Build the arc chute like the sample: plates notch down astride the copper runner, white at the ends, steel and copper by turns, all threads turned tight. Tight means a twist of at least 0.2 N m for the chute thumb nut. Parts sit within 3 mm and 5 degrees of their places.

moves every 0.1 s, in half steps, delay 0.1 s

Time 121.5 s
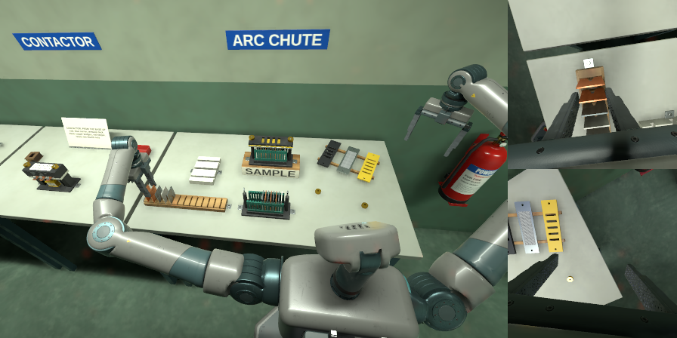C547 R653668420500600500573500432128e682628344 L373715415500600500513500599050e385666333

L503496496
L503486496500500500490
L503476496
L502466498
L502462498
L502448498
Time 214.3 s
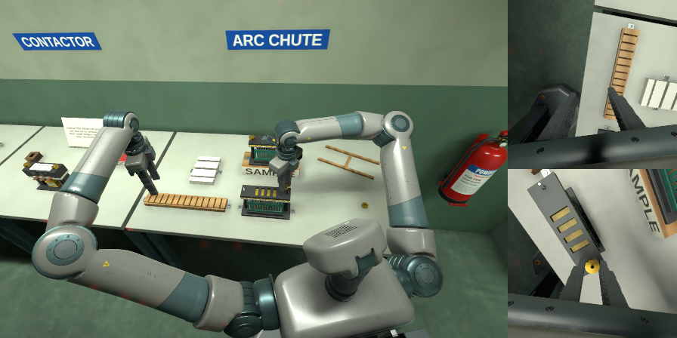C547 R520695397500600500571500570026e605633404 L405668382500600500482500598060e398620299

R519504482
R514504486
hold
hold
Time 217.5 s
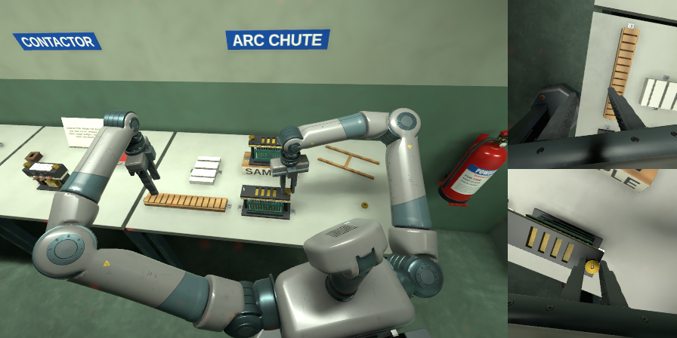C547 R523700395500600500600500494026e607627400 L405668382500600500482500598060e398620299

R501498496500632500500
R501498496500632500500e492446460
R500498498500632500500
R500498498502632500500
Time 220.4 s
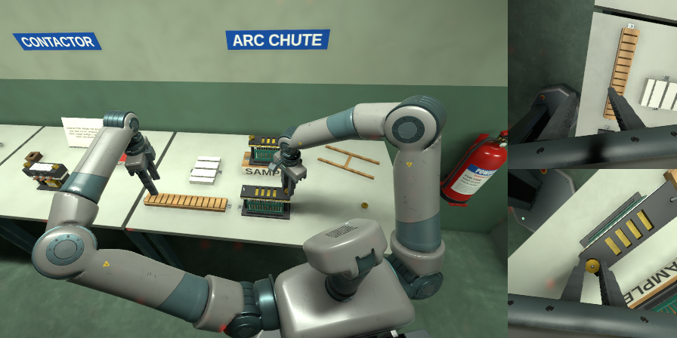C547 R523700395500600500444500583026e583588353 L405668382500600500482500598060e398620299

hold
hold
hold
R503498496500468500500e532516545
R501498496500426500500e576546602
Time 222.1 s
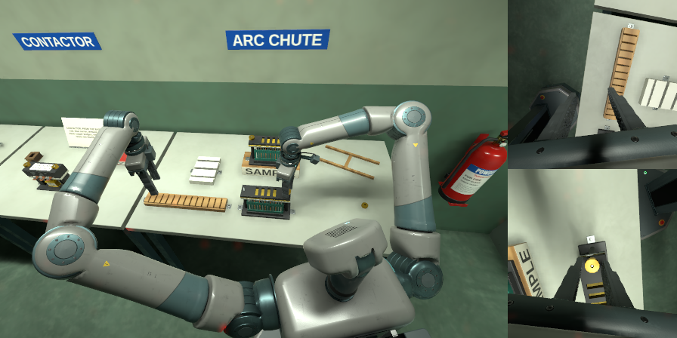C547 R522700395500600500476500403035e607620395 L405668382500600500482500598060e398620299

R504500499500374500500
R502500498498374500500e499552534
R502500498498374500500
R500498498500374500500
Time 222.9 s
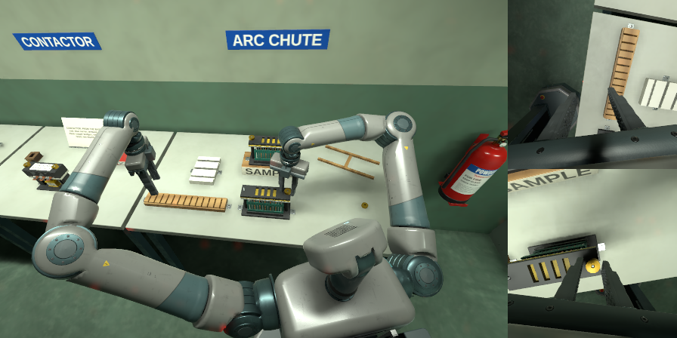C547 R523700395500600500596500472035e607636405 L405668382500600500482500598060e398620299

R502500498500376500500e491544521
R502500498500376500500
R502498498500398500500
R503498496500432500500
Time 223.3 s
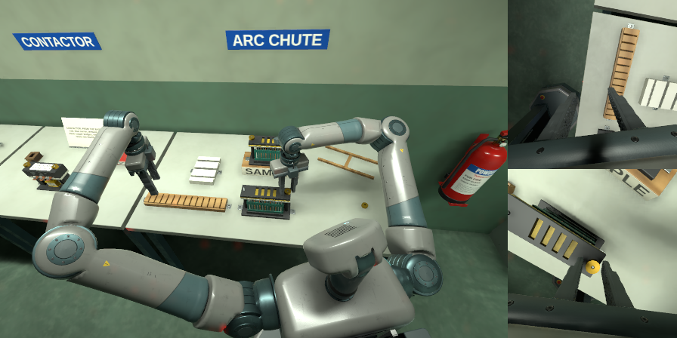C547 R523700395500600500590500544035e606644408 L405668382500600500482500598060e398620299

R502498498502468500500
hold
hold
R502498498500500500484
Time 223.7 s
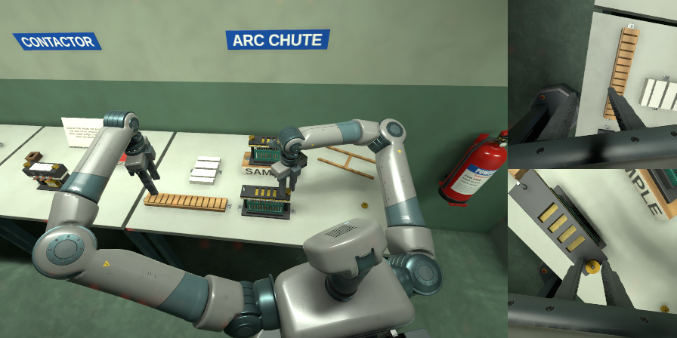C547 R523700395500600500583500556035e606645409 L405668382500600500482500598060e398620299

hold
hold
hold
hold
R503498496500526500494
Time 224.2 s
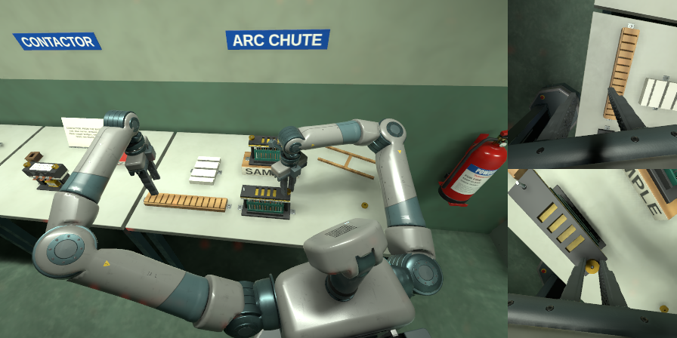C547 R523700395500600500583500556024e606645409 L405668382500600500482500598060e398620299

R503498496500570500500e503476490
R503498496500606500500
R501498496500622500500e505456480
R501498496500626500500
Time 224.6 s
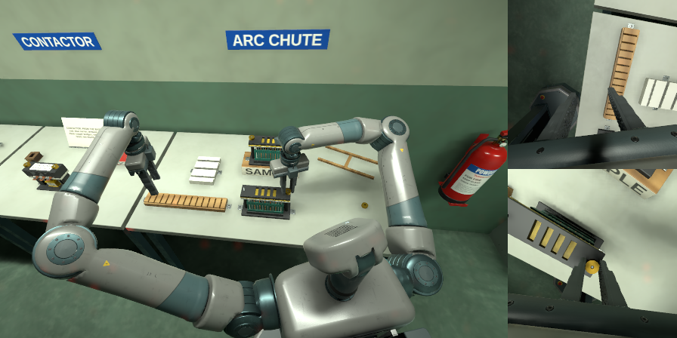C547 R523700395500600500600500507024e607639407 L405668382500600500482500598060e398620299

R501498496500628502500e503452476
R501498496500628502500
R501498496500628502500
R499498496500628502500e500452472
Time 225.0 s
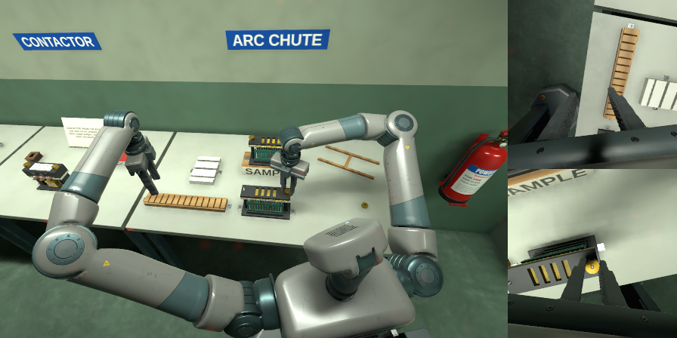C547 R523700395500600500576500435024e607631402 L405668382500600500482500598060e398620299

R498498498500628502500
R498498498500628500500
R498498498500628500500e493450465
R498498498502628500500
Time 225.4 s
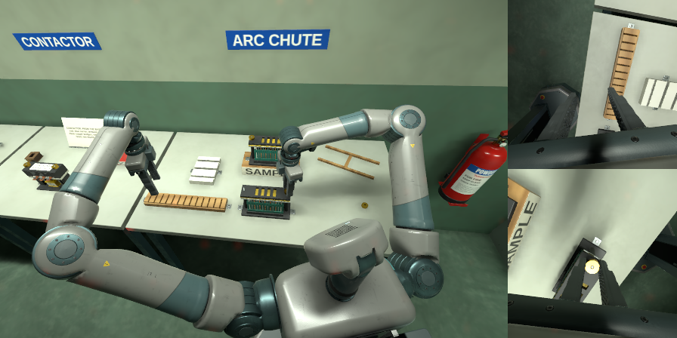C547 R523700395501600500507500400024e607622397 L405668382500600500482500598060e398620299

R498498498502628502500
R498498500502626502500e488448458
R498498500502626502500
R498498500502628500500
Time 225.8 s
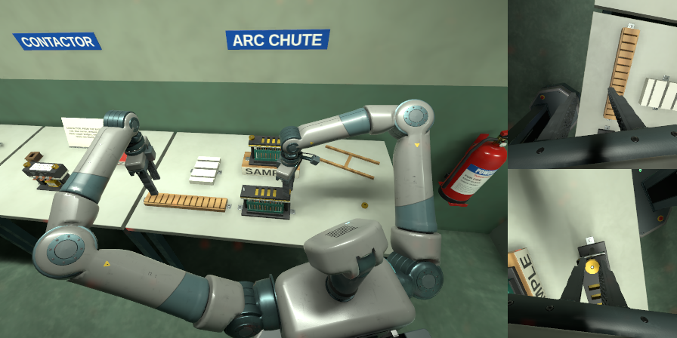C547 R523700395500600499435500424024e605613389 L405668382500600500482500598060e398620299

R498498500502628500500e475446448
R500498500502628500500
R500498500502628500500
R500498500502628500500
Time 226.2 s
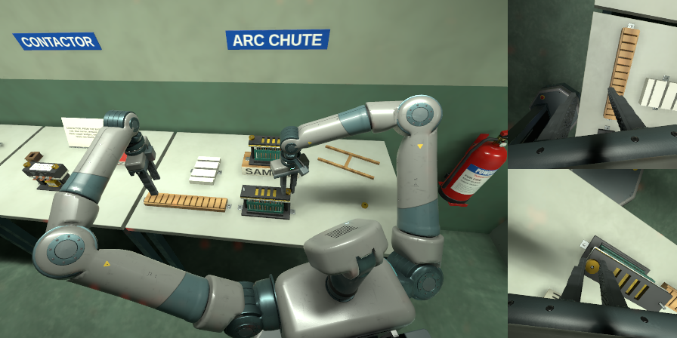C547 R523700395500600499400500492024e602603380 L405668382500600500482500598060e398620299

R500498500502628500500e457450435
R500498500502628500500
R502498500502628500500
R502498500502626498500
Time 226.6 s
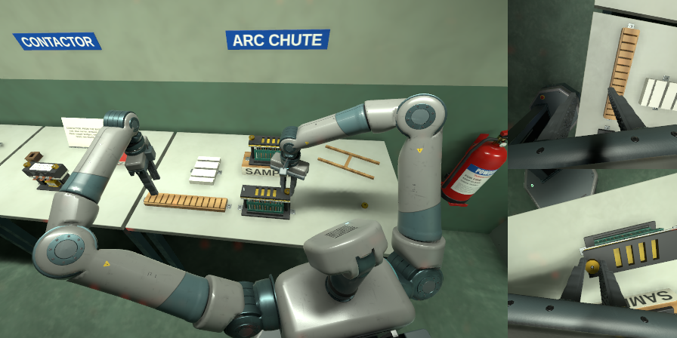C547 R523700395500600500424500565024e595595368 L405668382500600500482500598060e398620299

R502496500500626498500
R502496500500628498500
R502496500500628500500
R502496498502600500500
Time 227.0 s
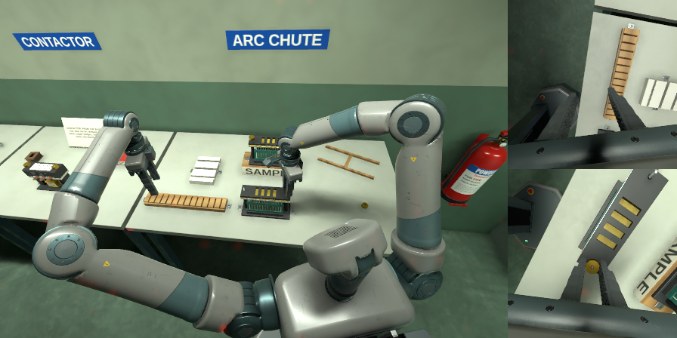C547 R523700395500600499492501600024e585589356 L405668382500600500482500598060e398620299

R502496498502556500500
hold
R502496498500504500500
hold
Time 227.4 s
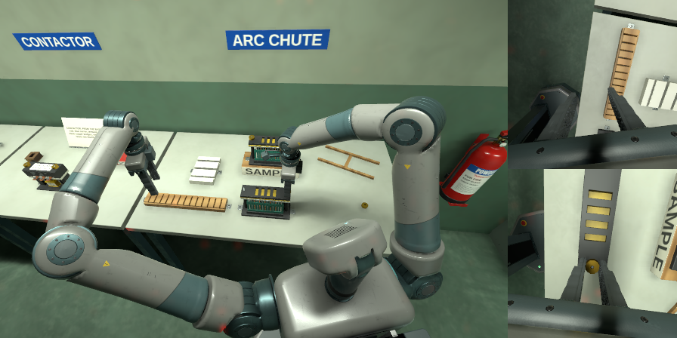C547 R523700395500600500517500599024e581588351 L405668382500600500482500598060e398620299

R502496498500500500511
hold
hold
R504500499500470500500e516508529
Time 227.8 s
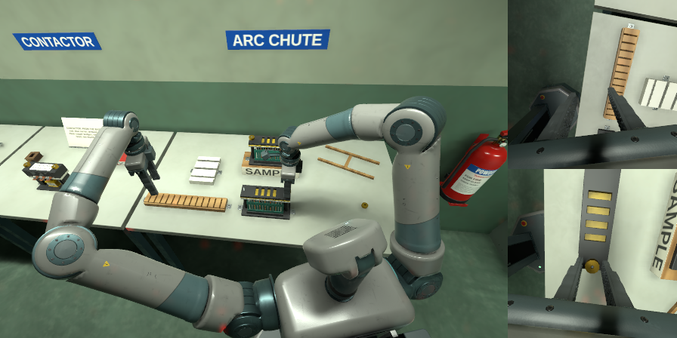C547 R522699395500600500517500598035e581588351 L405668382500600500482500598060e398620299

R503502496500426500500e559530579
R503502496500388500500e588552618
R504500501500370500500e591566626
R504498503500366500500
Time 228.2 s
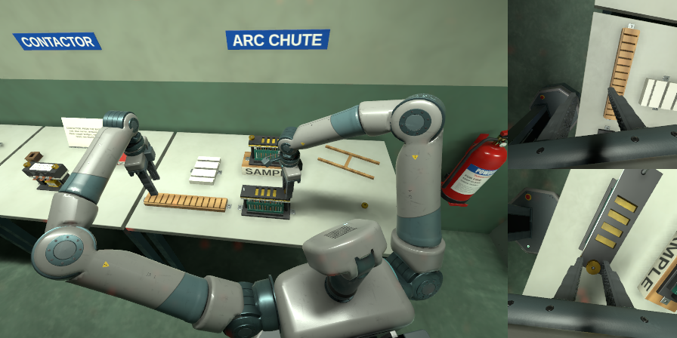C547 R523700395500600500461500592035e594594367 L405668382500600500482500598060e398620299

R502498500500364500500
R500498498500366500500
R500498498500366502500
R502498498500366502500
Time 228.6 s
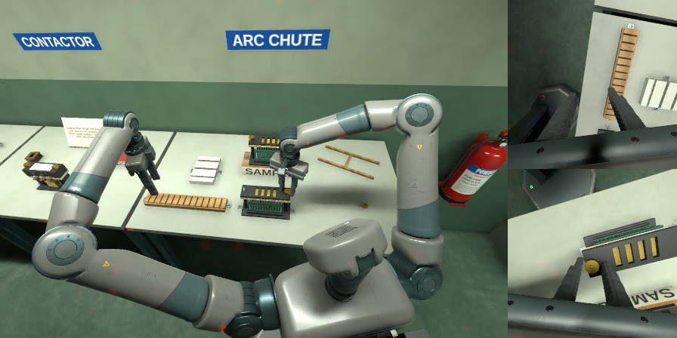C547 R522700395500600500406500533035e602605381 L405668382500600500482500598060e398620299

R504500499500364502500
R504500499500364500500e517558553
R502500498500364500500
R500498498500364500500
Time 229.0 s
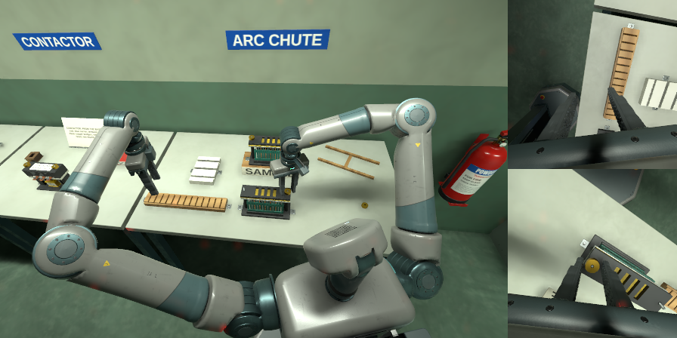C547 R523700395500600500412500452035e606615391 L405668382500600500482500598060e398620299

R500498498500364500500
R502498498500364500500e504556541
R504498499500366500500
R504498499500364500500
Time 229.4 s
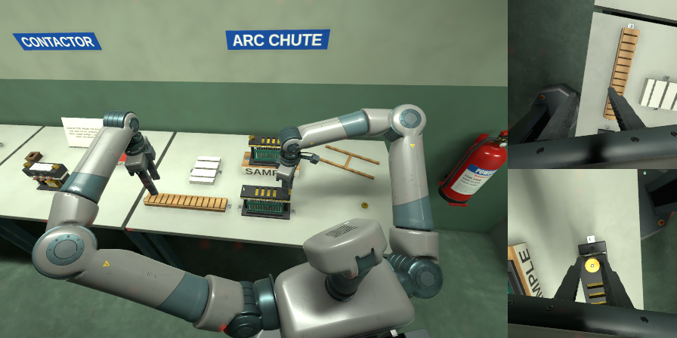C547 R523700395500600500477500403035e607625399 L405668382500600500482500598060e398620299

R503500496500364500500e499556534
R502500498500366500500
R502500498500372500500e495536520
R502498498500374500500
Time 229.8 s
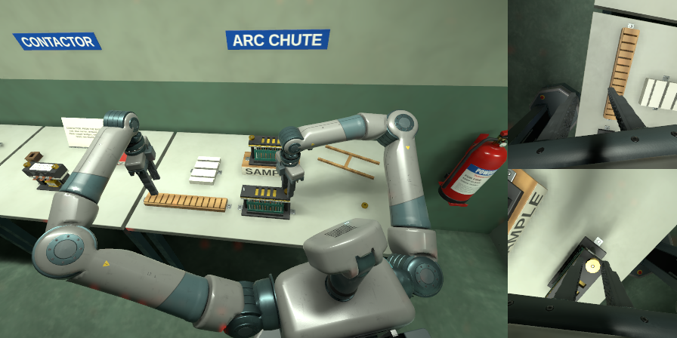C547 R523700395500600500555500417035e607634404 L405668382500600500482500598060e398620299

R502498498500370500500e493538519
R502498498500366500500
R502500498500364500500
R502500498500364500500e487548520
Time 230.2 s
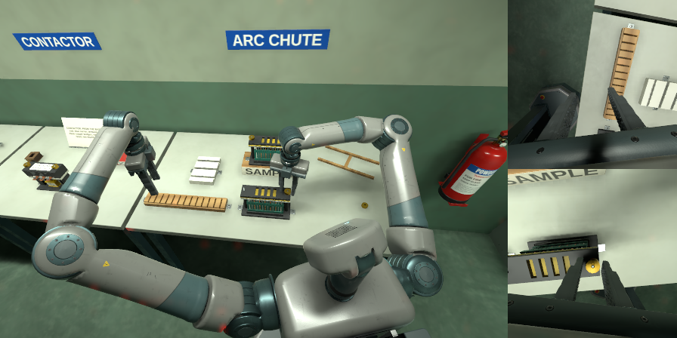C547 R523700395500600500599500483035e607642408 L405668382500600500482500598060e398620299

R503500496500364498500
R502498498500384498500
R503498496500422500500
R502498498500460500484
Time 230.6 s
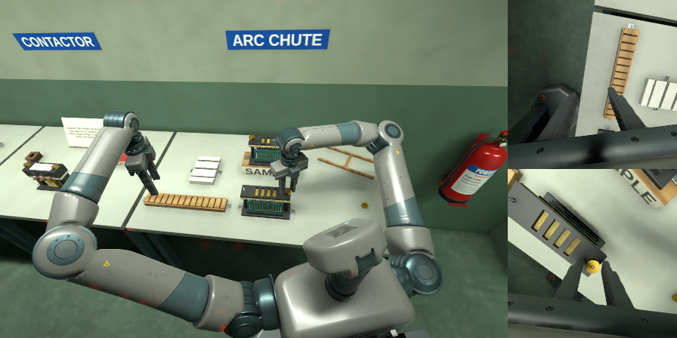C547 R523700395500600500586500552035e605649410 L405668382500600500482500598060e398620299

hold
hold
hold
R500498498500520500500
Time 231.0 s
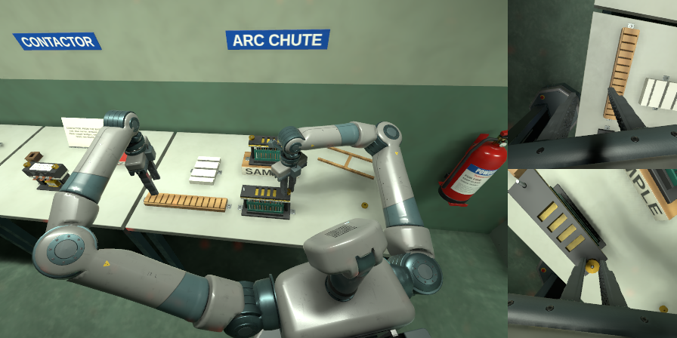C547 R523700395500600500582500557024e604649410 L405668382500600500482500598060e398620299

R500498498500560500494e505478493
R500498498500600500500
R500498498500622500500
R500498498500628500500e509456481
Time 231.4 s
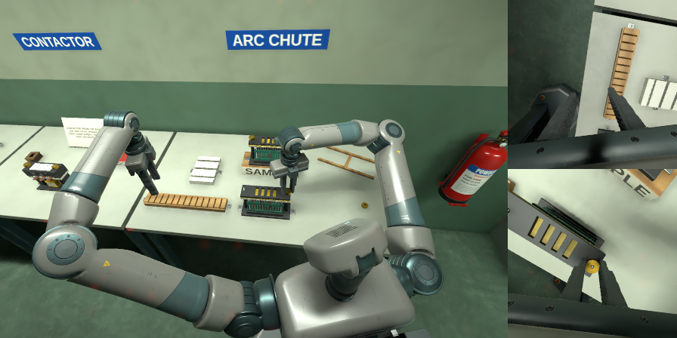C547 R523700395500600500599500512024e606644409 L405668382500600500482500598060e398620299

R500498498502630500500
R500498498502630500500
R500498498502630500500e505452477
R500498498500630502500
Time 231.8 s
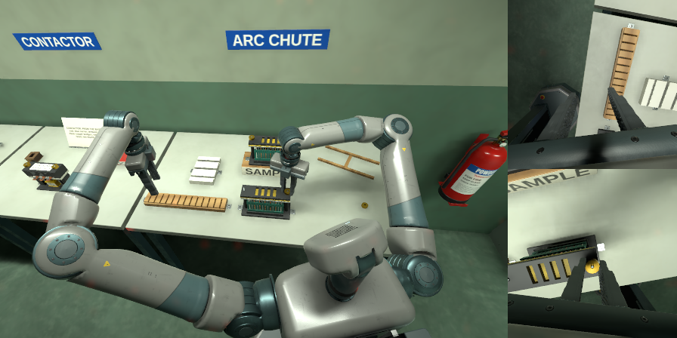C547 R523700395501600500578500438024e607636405 L405668382500600500482500598060e398620299

R500498498500630502500
R500498498502630502500e500450472
R500498498502630500500
R498498498502630500500
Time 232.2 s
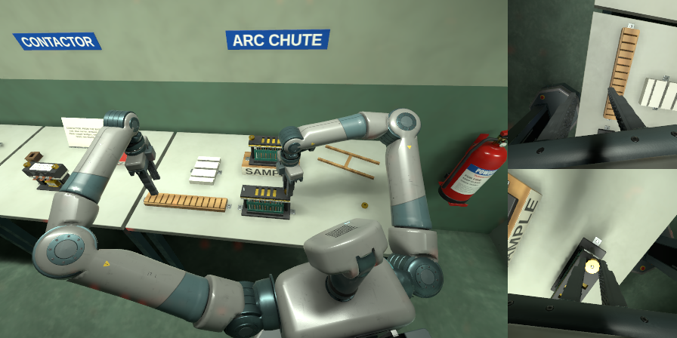C547 R523700395500600500510500401024e607627400 L405668382500600500482500598060e398620299

R498498498502628500500e493448465
R500498498502628500500
R500498498502628502500
R500498500502630500500e488444456
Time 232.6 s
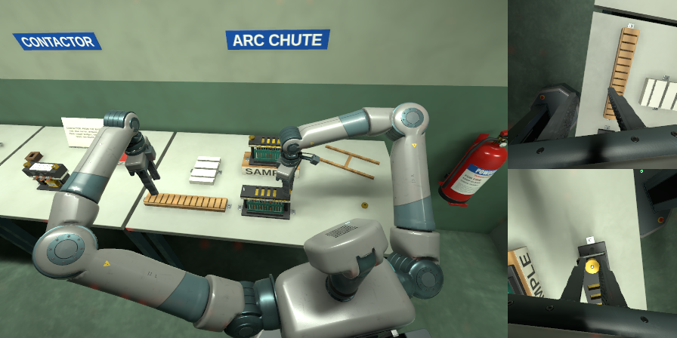C547 R523700395500600500436500423024e607618394 L405668382500600500482500598060e398620299

R500498500502630500500
R500498500502630500500
R500498500502628500500e475446448
R500498500500628500500
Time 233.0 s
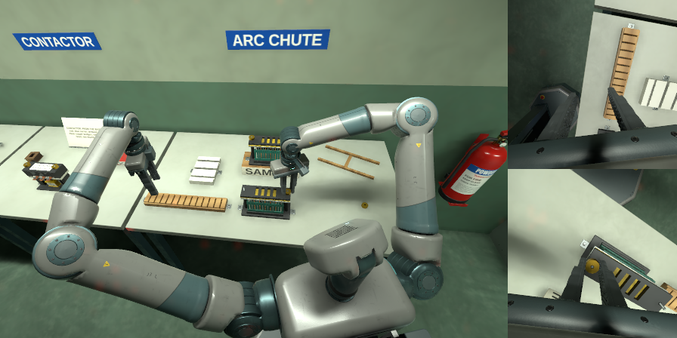C547 R523700395500600500400500491024e604609385 L405668382500600500482500598060e398620299

R500498500500628500500
R500498500502630500500
R500498500502630500500e457446433
R500498500502630498500
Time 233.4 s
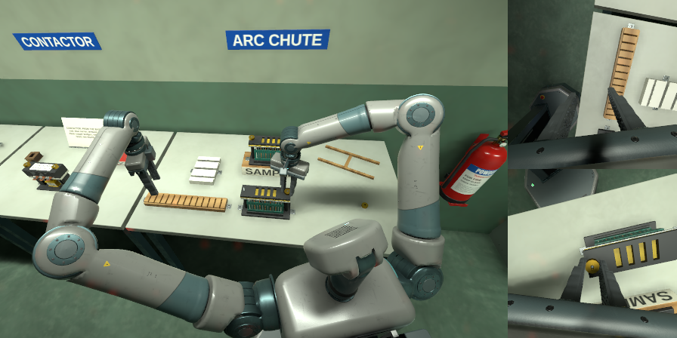C547 R523700395500600499424500565024e599599375 L405668382500600500482500598060e398620299

R502498498500628498500
R502498498500628498500
R502496498502628500500
R502496498502610500500
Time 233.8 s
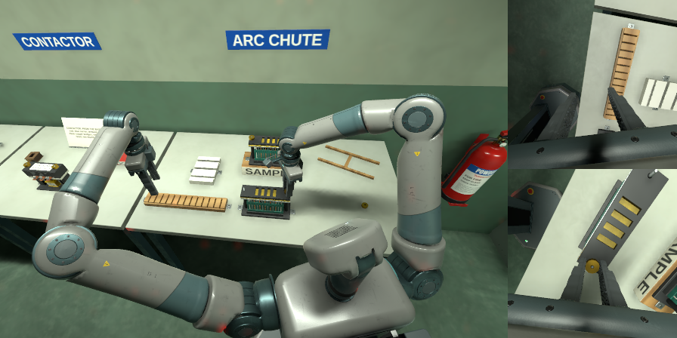C547 R523700395500600499493501600024e590592362 L405668382500600500482500598060e398620299

R502496498502568500500
hold
hold
hold
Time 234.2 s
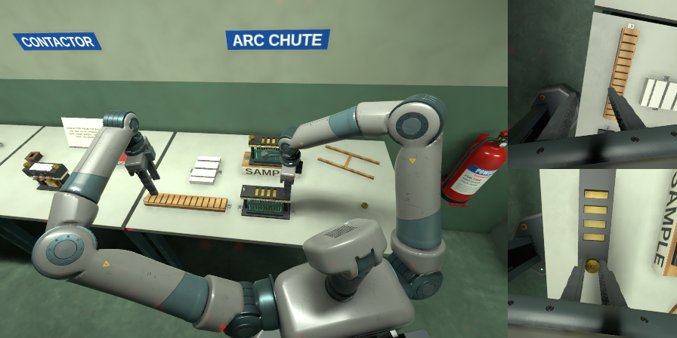C547 R523700395500600500523500597024e586589357 L405668382500600500482500598060e398620299

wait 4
R500494498
hold
hold
R500494498500500500511
hold
R503498496500496500500
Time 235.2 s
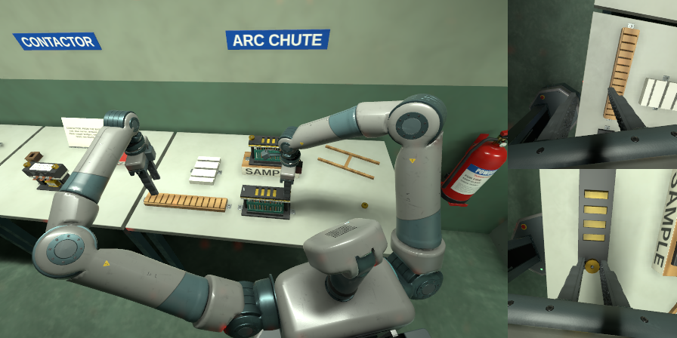C547 R522699395500600500522500597035e586589357 L405668382500600500482500598060e398620299

R504500499500458500500
R504502499500412500500
R504502499500380500500
R504500499500368500500
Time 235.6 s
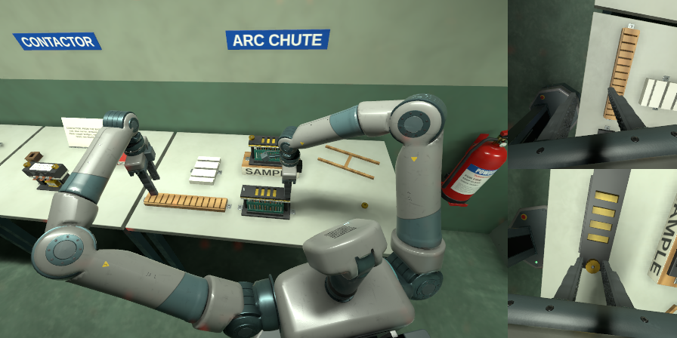C547 R522700395500600500490500600035e591592364 L405668382500600500482500598060e398620299

R502498498500366500500
R500498498500364500500
R500498498500364500500
R502498498500364502500
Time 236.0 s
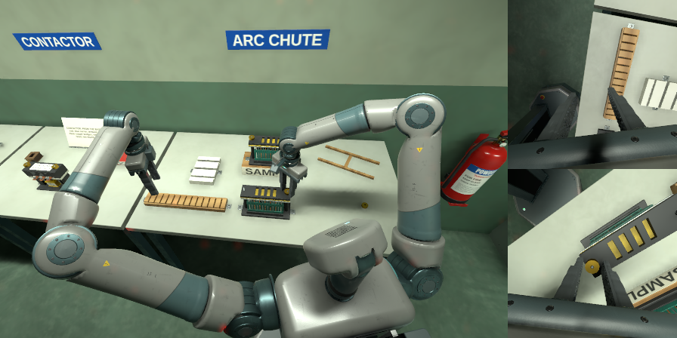C547 R522700395500600500420500560035e600601377 L405668382500600500482500598060e398620299

R504498499500366502500
R504500501500366500500e524558560
R502500498500364500500
R500500498500364500500
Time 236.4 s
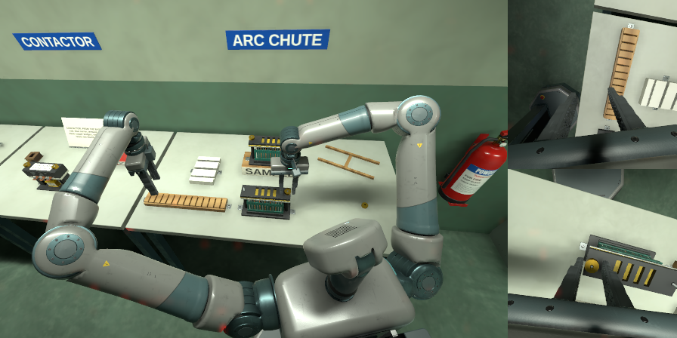C547 R523700395500600500402500481035e605611388 L405668382500600500482500598060e398620299

R502498498500364500500e513560548
R502498498500364500500
R502498498500364500500
R502500498500364500500e504556541
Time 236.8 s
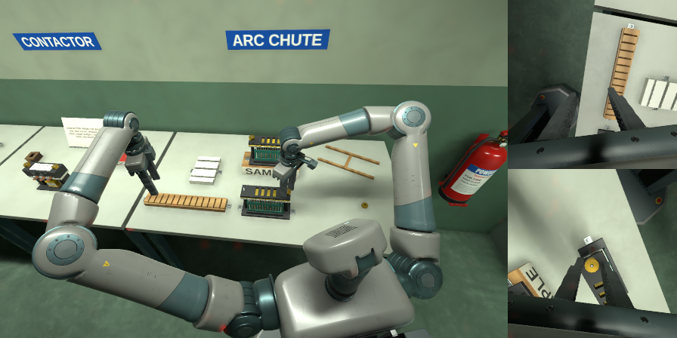C547 R522700395500600500449500414035e607622396 L405668382500600500482500598060e398620299

R502500498500366500500
R502500498500366500500
R503500496500364500500e497556532
R502498498500364500500
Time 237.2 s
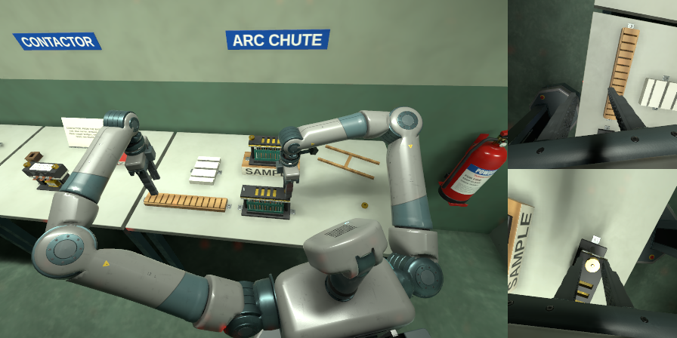C547 R522700395500600500529500404035e607631402 L405668382500600500482500598060e398620299

R502498498500364500500
R502498498500364500500e490552527
R502500498500364498500
R502498498500364498500
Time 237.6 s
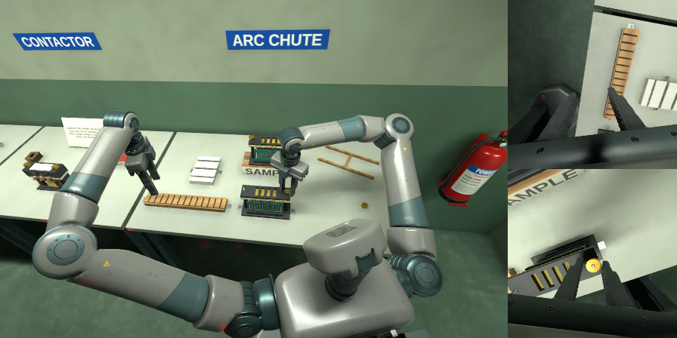C547 R522700395499600500591501458035e607640407 L405668382500600500482500598060e398620299

R503498496500364500500e487548520
R502498498500368500500
R502500498500400500500
R502500498500440500484
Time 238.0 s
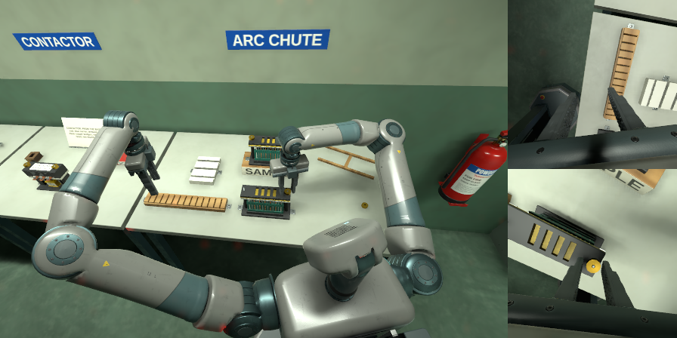C547 R523700395500600500593500538035e605648410 L405668382500600500482500598060e398620299

hold
hold
R501498496
R501498496500504500500
